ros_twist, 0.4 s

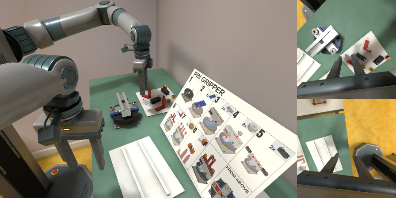R 486 -218 148, 0 1 -100, -100 -5 0, 64. L 614 211 127, -1 0 -100, 21 98 0, 38. Base. Camera 666 -472 519, -4 84 -55, 100 2 -3

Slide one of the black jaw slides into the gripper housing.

right_twist: {linear: {x: 0.000, y: 0.001, z: 0.000}, angular: {x: 0.00, y: 0.00, z: 0.00}}
right_gripper: {position: 0.064}
left_twist: {linear: {x: 0.091, y: 0.114, z: -0.076}, angular: {x: 0.00, y: 0.00, z: 1.32}}
left_gripper: {position: 0.038}
cmd_vel: {linear: {x: 0.000, y: 0.000}, angular: {z: 0.000}}
